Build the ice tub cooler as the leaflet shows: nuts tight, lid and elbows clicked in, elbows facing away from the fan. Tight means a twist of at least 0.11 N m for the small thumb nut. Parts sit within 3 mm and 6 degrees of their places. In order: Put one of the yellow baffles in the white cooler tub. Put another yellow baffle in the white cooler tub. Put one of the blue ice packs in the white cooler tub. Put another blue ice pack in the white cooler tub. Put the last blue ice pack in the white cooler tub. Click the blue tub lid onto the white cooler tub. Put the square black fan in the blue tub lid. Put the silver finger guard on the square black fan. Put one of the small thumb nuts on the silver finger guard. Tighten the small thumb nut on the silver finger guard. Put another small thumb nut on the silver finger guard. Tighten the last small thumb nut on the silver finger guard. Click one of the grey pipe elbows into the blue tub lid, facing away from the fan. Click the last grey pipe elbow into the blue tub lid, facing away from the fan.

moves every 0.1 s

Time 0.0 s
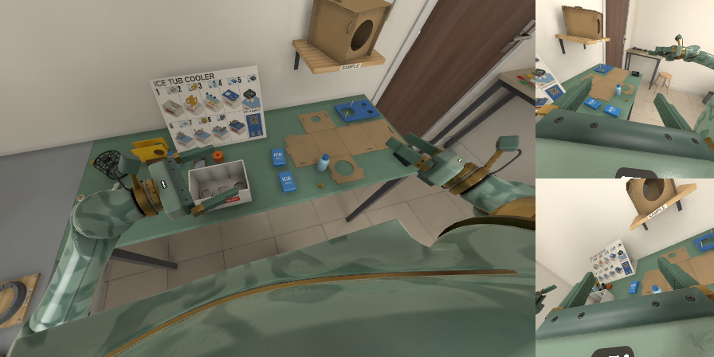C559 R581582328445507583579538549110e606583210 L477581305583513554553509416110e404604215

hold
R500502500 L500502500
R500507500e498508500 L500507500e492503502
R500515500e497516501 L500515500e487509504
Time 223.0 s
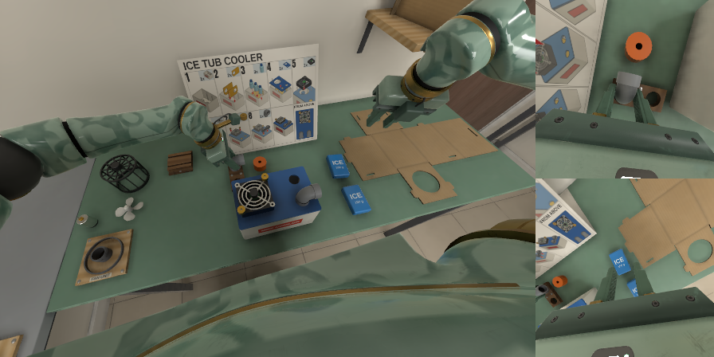C559 R569579337503595531599500490030e629533283 L474621338534594509526500403031e407549281

L500499499500500500469
hold
L500497500
L500486500
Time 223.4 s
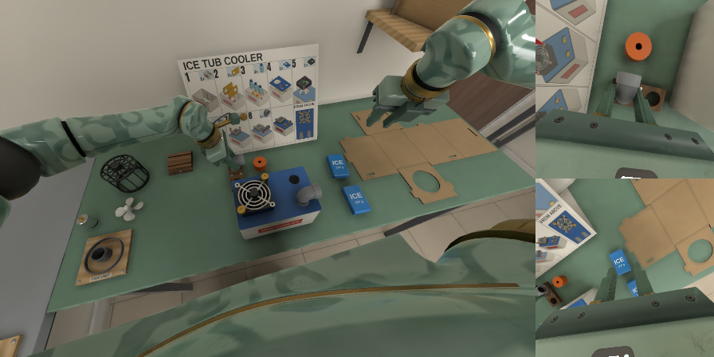C559 R569579337503595531599500490030e629533283 L474621338535593509526500403031e407549281

L501472499
L504457497
L511449494
L523454486
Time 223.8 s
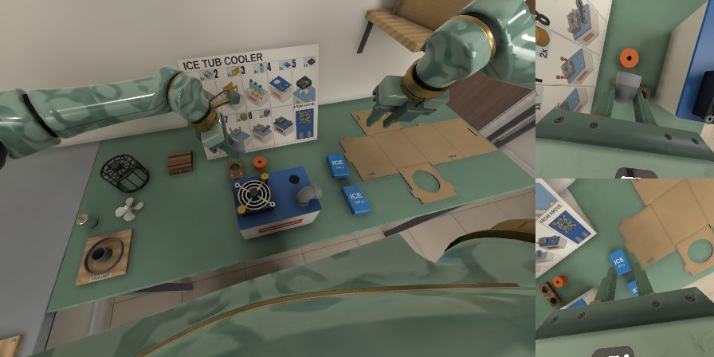C559 R569579337503595531599500490030e629533283 L477603336535593509526500403031e406539281

L536464479
L545476475
L549485472500500501500
L550490471
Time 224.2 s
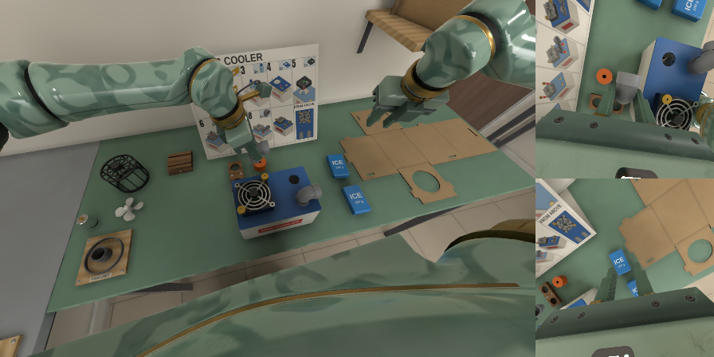C559 R569580337503595531599500490030e629533283 L496593325533594509526500403031e413532285

L550490471
L550490472
L547492473501500500500
L535501480
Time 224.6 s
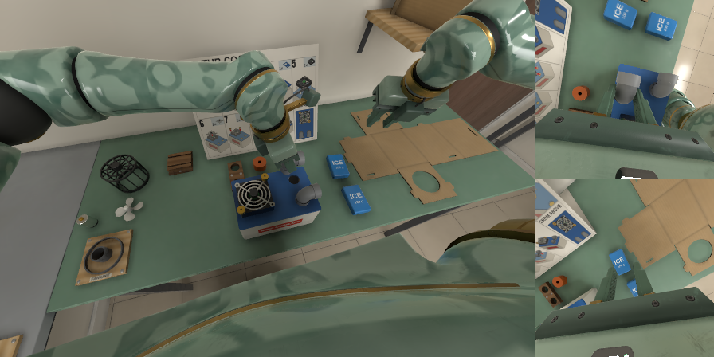C559 R569579337503595531599500490030e629533283 L514590315533594510526501404031e427529289

L521510487
L509509494
L502503498
L500500500
hold
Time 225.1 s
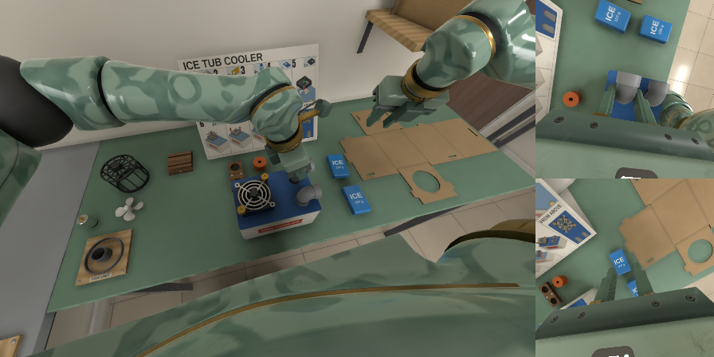C559 R569579337503595531599500490030e629533283 L520593312534594510526501403031e431531290

hold
L499502500
L499504500
L499504501
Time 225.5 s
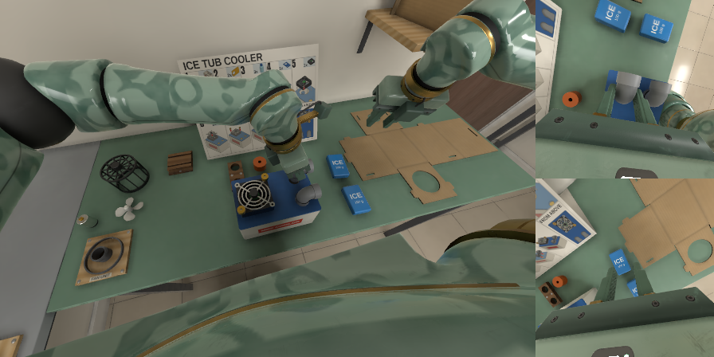C559 R569579337503595531599500490030e629533283 L520594312534594510526501403031e431531290

L500504500
L500505500
L500505499
L500505499
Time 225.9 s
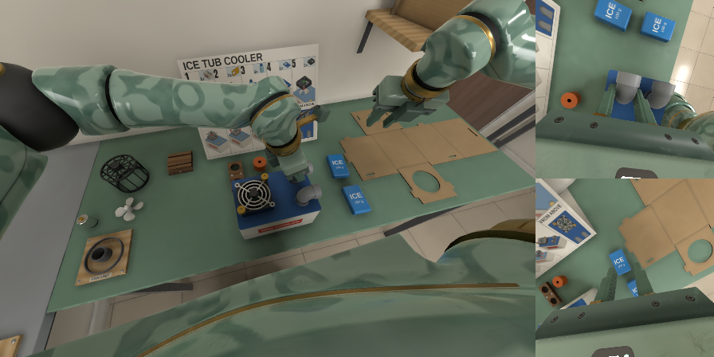C559 R569579337503595531599500490030e629533283 L520597312534594510526501403031e431533290

L500505499
L500505500
L500504500
hold
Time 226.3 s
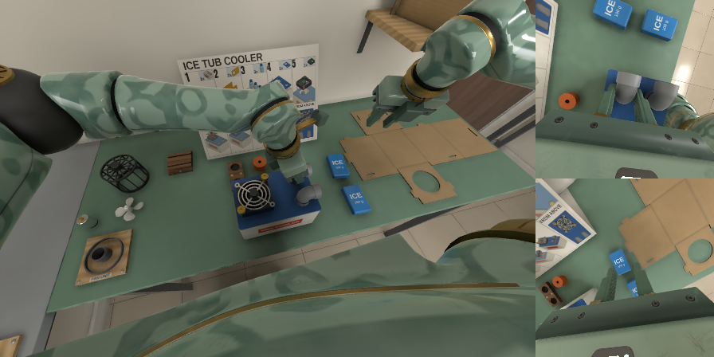C559 R569579337503595531599500490030e629533283 L520599312533594510526501403031e432534290

hold
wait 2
L499503499
L499507499
L500509499
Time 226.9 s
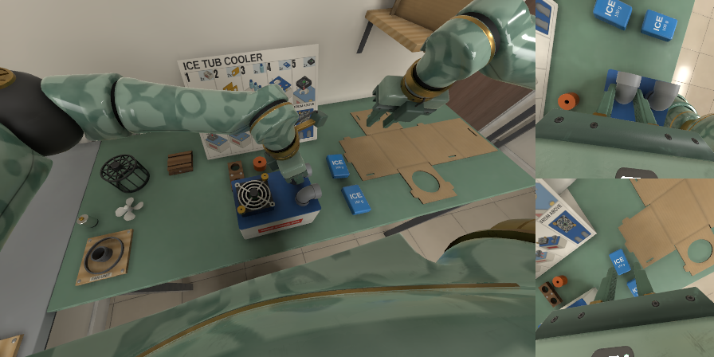C559 R569579337503595531599500490030e629533283 L520599313534593511526501403031e431535291

L500512499
L500514500
L500514500
L500515500499500502500
L500514499
L500510499
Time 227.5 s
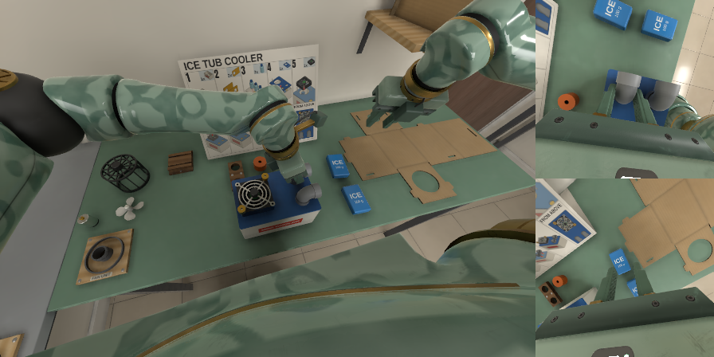C559 R569580338503595531599500490030e629533283 L520599313535593511526501403031e431535291

L500505499
L500502499
L500500499
L500499499
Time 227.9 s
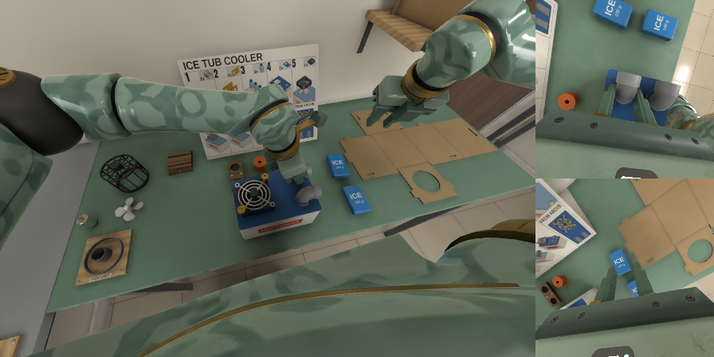C559 R569579337503595531599500490030e629533283 L520599312534594510526501403031e431535290

hold
hold
L500499499500500501513
hold
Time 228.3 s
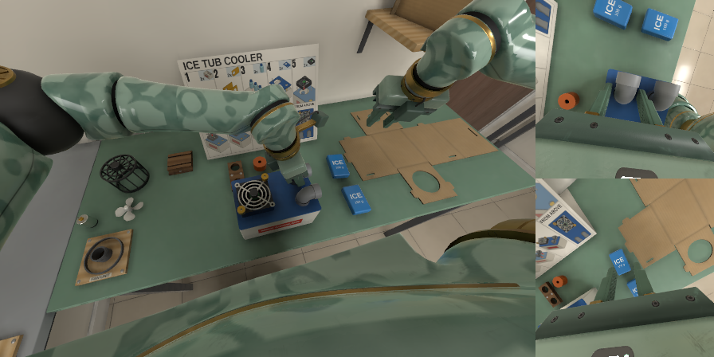C559 R569579337503595531599500490030e629533283 L520599312533594511526502403044e432534290

L500499500
L500500500499500500500
hold
hold
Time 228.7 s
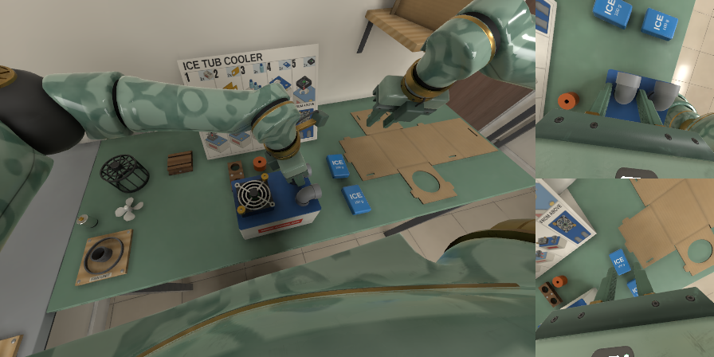C559 R569579337503595531599500490030e629533282 L520599312533594510526501403044e432534290

hold
L500486499
L498471499
L491458498500496500500
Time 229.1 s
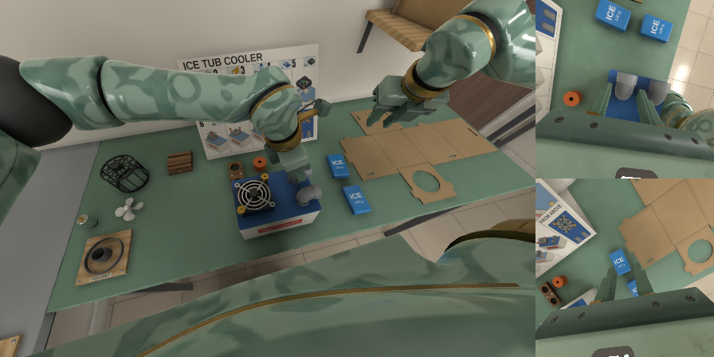C559 R569579337503595531599500490030e629533282 L519591312533594510527501404044e431531290

L482453496500492500500
L468460493500486500500
L455472491499481500500
L447482489499477501500
